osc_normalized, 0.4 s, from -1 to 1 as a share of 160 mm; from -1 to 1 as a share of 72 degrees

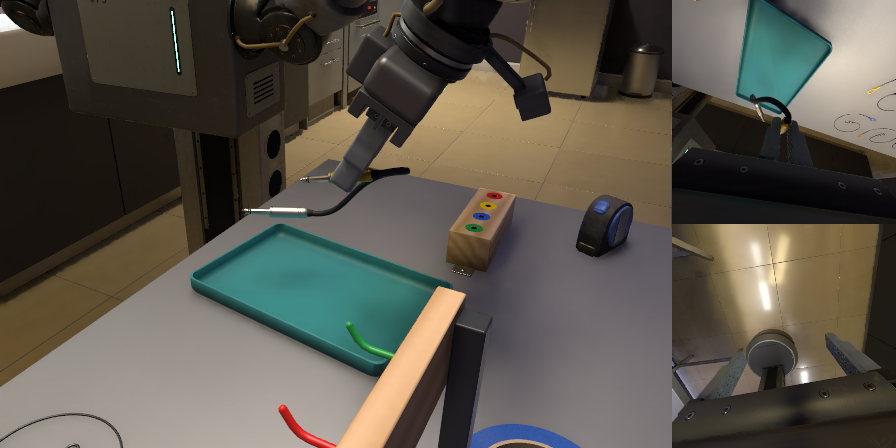R 554 -259 226, 0 0 -100, 0 -100 0, 110. L 464 496 178, -6 -50 -87, 100 2 -7, 11. Camera 895 656 370, -82 -33 -47, -38 93 1

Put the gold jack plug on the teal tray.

[0.000, 0.000, 0.000, 0.000, 0.000, 0.000, -1.00, 0.131, -0.037, -0.047, -0.080, -0.046, -0.014, 1.00]
